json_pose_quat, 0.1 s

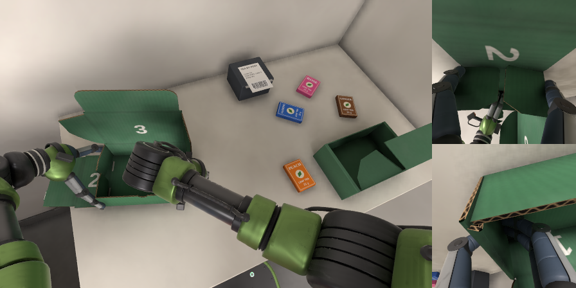R 476 61 22, 32 -2 -95, 31 95 9, 3, tips 0 -17 143, 12 2 140, -12 5 144. L 528 272 29, -16 -65 -74, 97 -24 0, 126, tips 0 79 143, 12 -73 146, -12 -87 140. Base. Camera 245 84 636, 44 -19 -88, -28 -96 6
{"right": {"position": [0.476, 0.061, 0.022], "rotation": [0.161, 0.161, 0.974, 0.017], "gripper": 0.003, "thumb": [0.000, -0.017, 0.143], "index": [0.012, 0.002, 0.140], "middle": [-0.012, 0.005, 0.144]}, "left": {"position": [0.528, 0.272, 0.029], "rotation": [0.219, 0.735, 0.577, -0.282], "gripper": 0.126, "thumb": [0.000, 0.079, 0.143], "index": [0.012, -0.073, 0.146], "middle": [-0.012, -0.087, 0.140]}, "base": [0.000, 0.000, 0.000]}

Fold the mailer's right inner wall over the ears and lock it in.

{"right": {"position": [0.476, 0.060, 0.009], "rotation": [0.157, 0.161, 0.974, 0.007], "gripper": 0.000, "thumb": [0.000, 0.009, 0.129], "index": [0.012, -0.010, 0.136], "middle": [-0.012, -0.014, 0.133]}, "left": {"position": [0.529, 0.271, 0.028], "rotation": [0.221, 0.734, 0.578, -0.282], "thumb": [0.000, 0.071, 0.146], "index": [0.012, -0.072, 0.146], "middle": [-0.012, -0.074, 0.146]}}
